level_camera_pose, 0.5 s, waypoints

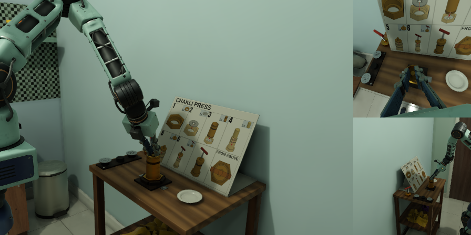R -71 377 965, 22 82 53, 93 -1 -36, 18. Base. Camera 501, 1 25 97, 100 -4 0
R482594491522582553593499464018 B500500500

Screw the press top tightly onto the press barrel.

R482590492521582553593499464018
